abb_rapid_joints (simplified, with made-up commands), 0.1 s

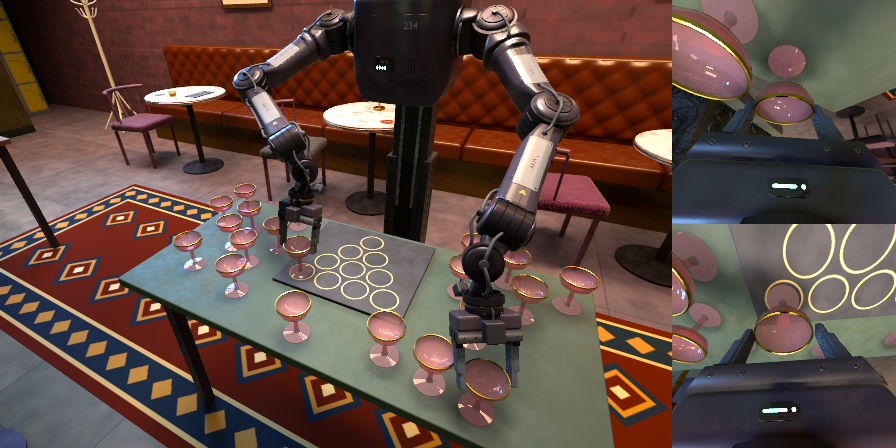R joints 61 34 -90 89 -60 -35 135, 499 -121 848, 26 0 -97, -1 100 0, 88. L joints 54 36 -72 47 -35 -32 110, 679 397 836, 46 27 -85, -51 86 0, 79. Torso joints 834. Base. Camera 1124 351 1399, -74 -41 -53, -48 88 -2
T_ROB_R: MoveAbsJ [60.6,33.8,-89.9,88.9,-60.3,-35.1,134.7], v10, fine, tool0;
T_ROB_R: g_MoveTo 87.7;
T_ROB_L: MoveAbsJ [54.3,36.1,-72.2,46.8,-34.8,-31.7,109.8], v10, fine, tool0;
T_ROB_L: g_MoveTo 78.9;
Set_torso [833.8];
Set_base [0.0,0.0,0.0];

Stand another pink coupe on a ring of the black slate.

T_ROB_R: MoveAbsJ [61.2,34.4,-89.2,90.4,-61.9,-35.1,135.9], v60, fine, tool0;
T_ROB_R: g_MoveTo 88.2;
T_ROB_L: MoveAbsJ [56.2,38.9,-73.1,51.5,-38.0,-32.3,112.3], v200, fine, tool0;
T_ROB_L: g_MoveTo 68.9;
Set_torso [835.0];
